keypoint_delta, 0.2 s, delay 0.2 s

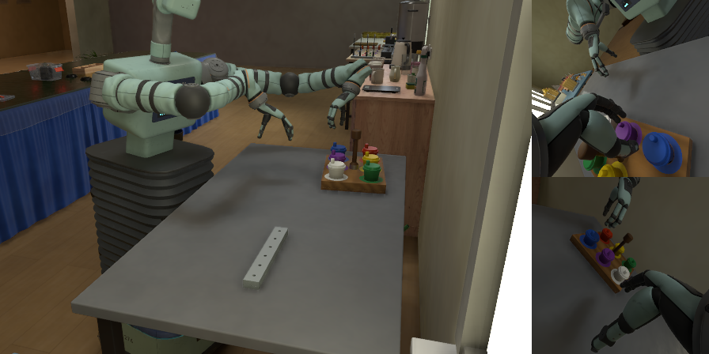R 30 413 1484, 0 100 0, 99 0 -10, 81, tips 13 -11 103, 18 88 105, 3 89 105. L 254 408 1630, -1 100 0, 68 0 73, 40, tips 12 -13 104, 20 -66 106, 5 -67 105. Base. Camera 575, 0 35 94, 100 0 0

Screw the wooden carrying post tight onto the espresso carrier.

done
